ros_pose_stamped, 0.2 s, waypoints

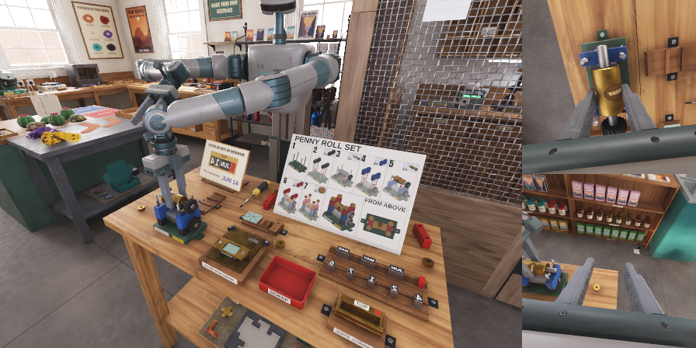R 676 -240 318, 82 0 -58, 0 -100 0, 52. L 768 0 120, -1 1 -100, -100 0 1, 43. Base. Camera 1173 557 538, -76 -46 -46, -51 86 -1
right_pose: {position: {x: 0.6759, y: -0.2396, z: 0.3180}, orientation: {x: -0.888, y: 0.001, z: -0.459, w: 0.001}}
right_gripper: {position: 0.0519}
left_pose: {position: {x: 0.7682, y: 0.0002, z: 0.1197}, orientation: {x: -0.708, y: 0.706, z: 0.004, w: 0.000}}
left_gripper: {position: 0.0435}
base: {forward: 0.0000, left: 0.0000, turn_left: 0.000}

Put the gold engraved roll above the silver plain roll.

right_pose: {position: {x: 0.6752, y: -0.2395, z: 0.3183}, orientation: {x: -0.888, y: 0.001, z: -0.459, w: 0.001}}
left_pose: {position: {x: 0.7674, y: 0.0001, z: 0.1054}, orientation: {x: -0.708, y: 0.706, z: 0.004, w: 0.001}}
left_gripper: {position: 0.0335}
